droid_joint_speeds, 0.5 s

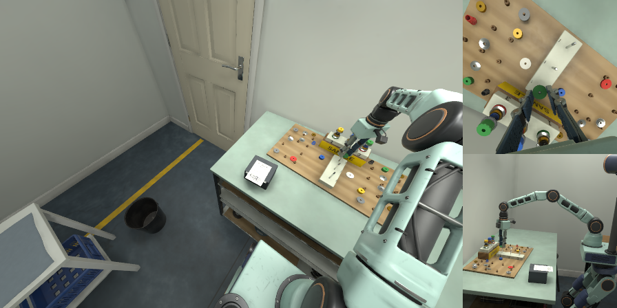R joints 1 56 8 57 -6 68 -40, 679 26 105, -1 0 -100, -71 71 1, 34. Torso joints 332. Base. Camera -20 181 672, 50 38 -78, 61 -80 0

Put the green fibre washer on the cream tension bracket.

[0.00, 0.04, 0.00, 0.00, 0.00, -0.04, 0.00, 0.80, 0.000, 0.000, 0.000, 0.000]
